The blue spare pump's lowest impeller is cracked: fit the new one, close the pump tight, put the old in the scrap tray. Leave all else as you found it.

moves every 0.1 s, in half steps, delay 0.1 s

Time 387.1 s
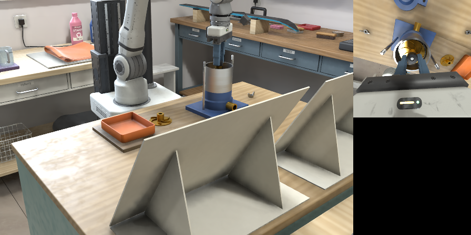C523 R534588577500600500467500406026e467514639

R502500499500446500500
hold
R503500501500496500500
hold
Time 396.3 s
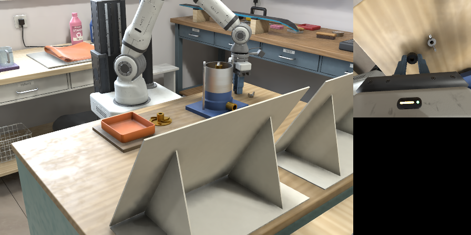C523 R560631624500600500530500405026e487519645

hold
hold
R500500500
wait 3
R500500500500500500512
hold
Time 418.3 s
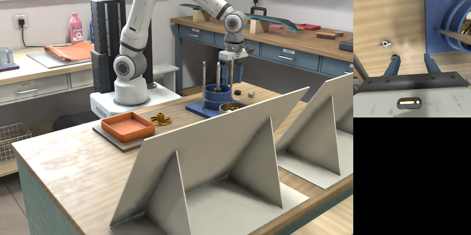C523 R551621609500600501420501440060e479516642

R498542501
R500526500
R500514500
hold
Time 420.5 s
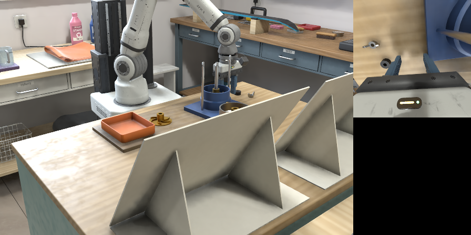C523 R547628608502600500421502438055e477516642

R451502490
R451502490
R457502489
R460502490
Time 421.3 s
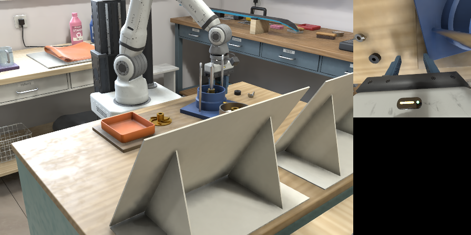C523 R539628608502600501421502439056e472514644

R502502508
R519502526
R540502523
R558500501
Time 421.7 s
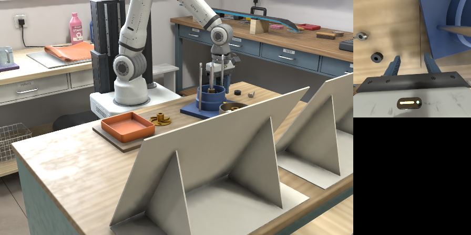C523 R543628612500600500420500439060e475515644

R568500470
R573500450
R572502442
R562502440
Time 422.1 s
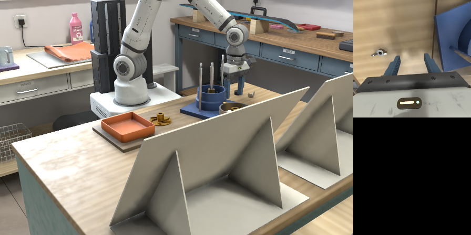C523 R555628605500600500420500440060e484518640

R538500440
R515498442
R496498455
R492500473
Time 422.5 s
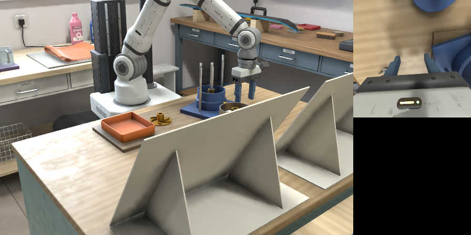C523 R562628593500600500420500440060e492523633

R490500483
R487500482
R482500475
R478500468
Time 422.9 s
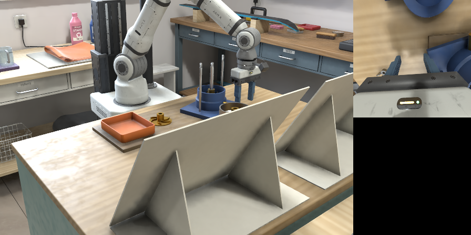C523 R561628591501600501420501440055e491523631

R475500461
R469502453
R468502460
R467502463
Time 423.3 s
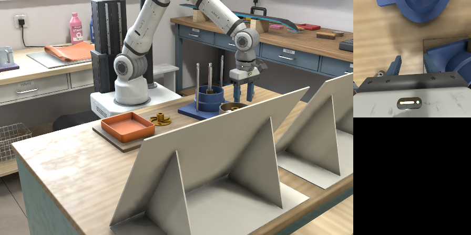C523 R559628587502600501420502439055e490523630

R467502463
R465502464
R466502465
R466502465
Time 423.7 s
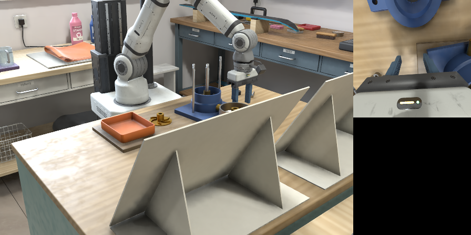C523 R557628583502600501421502439055e489524628

hold
R475502481
hold
hold
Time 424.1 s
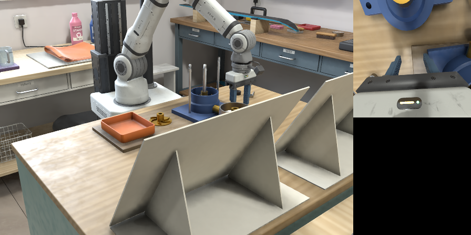C523 R555628581502600501421502439056e489524627

R490498502
R499494516
R500494518
hold
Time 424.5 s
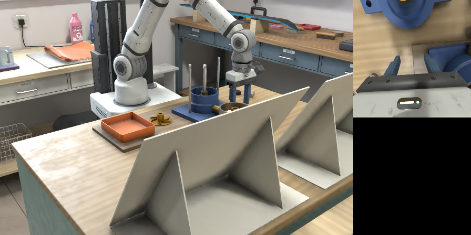C523 R555628582501600500421501439060e489523628

R501500502
hold
hold
hold
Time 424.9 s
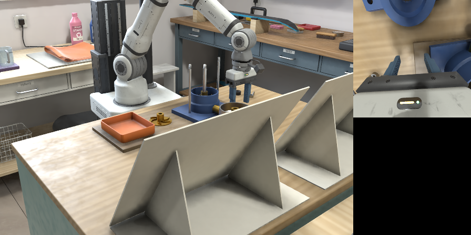C523 R555627583500600500420500440060e489523629

R500498500
R500490500e500490500
R500476500e500476500
R500458500e498460501
R500446500e496454502
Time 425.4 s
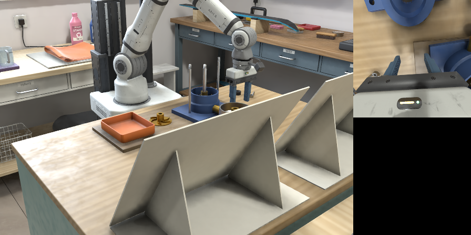C523 R555625583500600500420500440060e489521629

R500444500e496452502
R500450500e498454501
R500456500e500456500
R500460500e500456500
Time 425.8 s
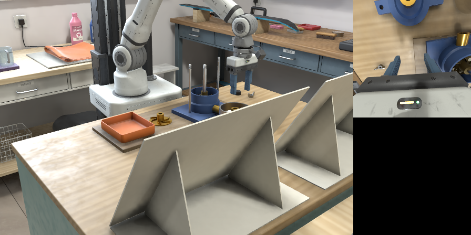C523 R555613583500600500420500440060e488510629

R498460501e502456499
R498468501e505458497
R500482500e504474498
hold
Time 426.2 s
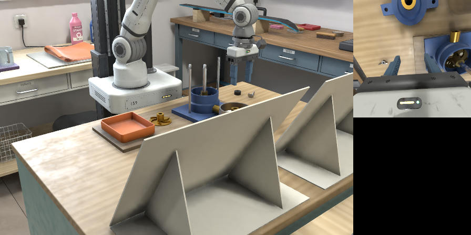C523 R555606583500600500420500440060e489503629

hold
R500498500
hold
hold
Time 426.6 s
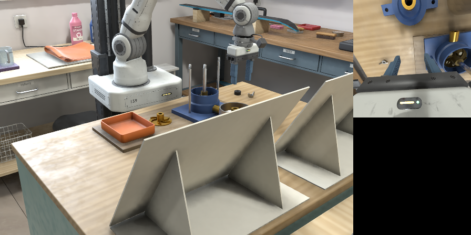C523 R555606583500600500420500440060e489502629

R498478501500500500474
R495452498
R487424495505500502500
R473412491510498506500
R457410483514496511500
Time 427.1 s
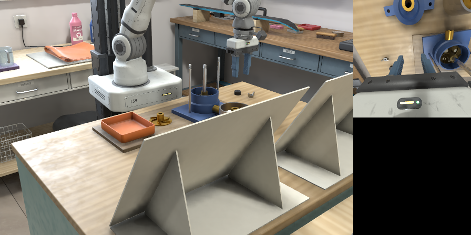C523 R554596582499600502420501440035e484499631

R441420477518496516500
R425436469522496518500
R415454465526494521500
R405474463529494524500
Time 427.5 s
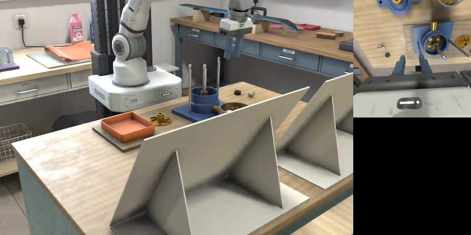C523 R543582578490599512422500438034e481499629

R405492463530494526500
R425510469523496520500
R451520481515496513500
R474516492508498507500
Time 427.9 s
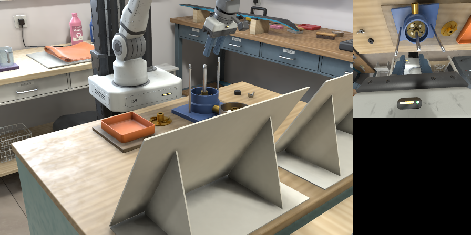C523 R525579571475592530424501435034e481501621

R488508497
R496504497
hold
hold
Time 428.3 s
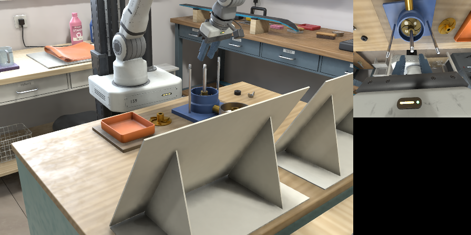C523 R522581570472590533425501434034e481503618

hold
R500526500501500502500
R500556500
R500586500
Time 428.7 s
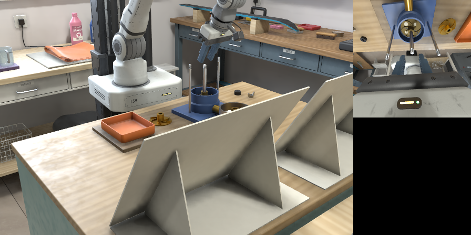C523 R522585570471590533425500434034e481503618

R500598500
R498602501
R498594501
R498570501
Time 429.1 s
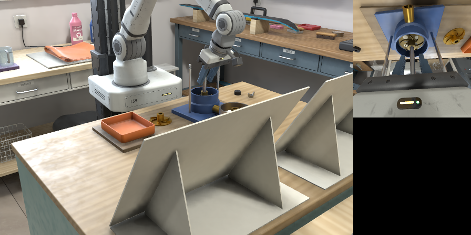C523 R522606570471590534425500434034e487508612

R500546500
R500522500
hold
hold
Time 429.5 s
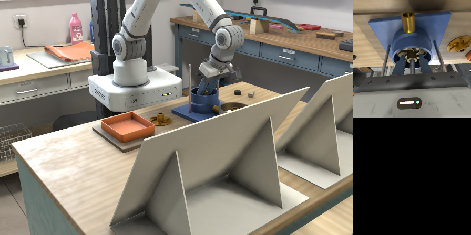C523 R522613570471590533425500434034e488510610

hold
hold
R500500500500498500477
hold
R500500500500500500500
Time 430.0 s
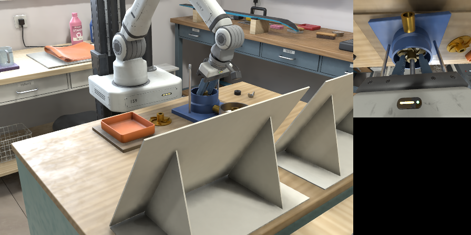C523 R522613570471590533425500434031e488510610

hold
hold
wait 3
R500482500
R500462500
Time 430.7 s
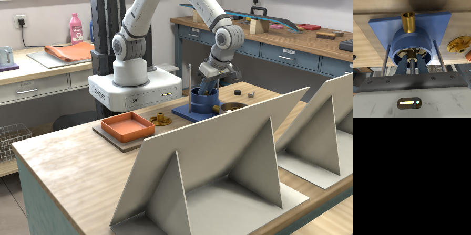C523 R522612570471590533425500434023e488510610

R500432500
R500414500
R500400500
R500400500
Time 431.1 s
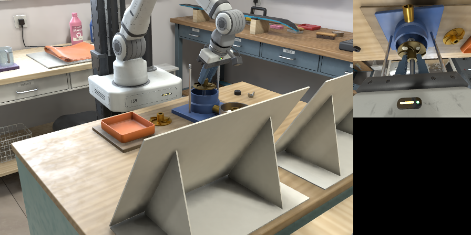C523 R522596570471590533425500434023e484505615

R500400500
R496404497
R472418482
R441436464
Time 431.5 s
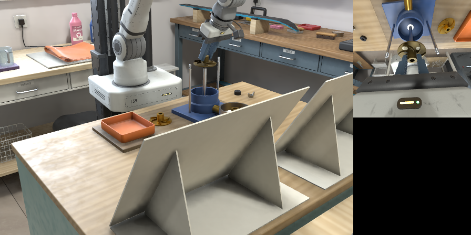C523 R521579569471590533425500434023e481503618

R415468447
R405494441
R403516440
R403526440
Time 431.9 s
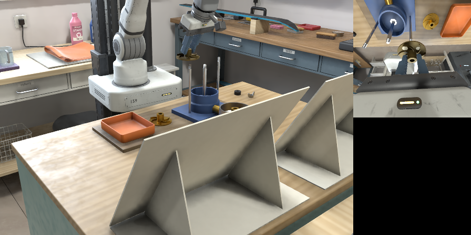C523 R504574559471590533425500434023e475501617

R404536442
R406544443
R409552444
R413558446
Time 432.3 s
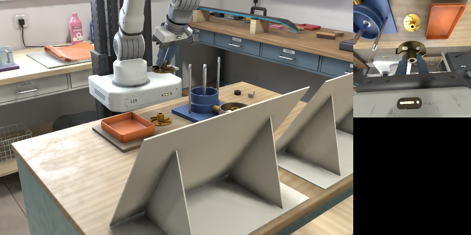C523 R485582547471590533425500434023e469503611

R419566450
R425576454
R436588459
R449594467
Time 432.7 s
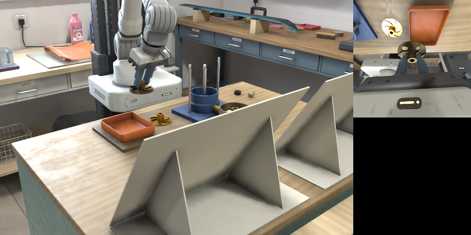C523 R469596537471590533425500434023e464507602

R466584481
R482566491
R495536498
hold
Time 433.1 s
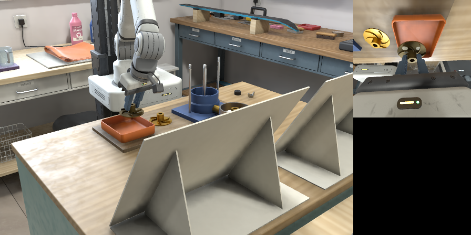C523 R463612533471590533425500434023e463514593

hold
R501498502
hold
R500512500
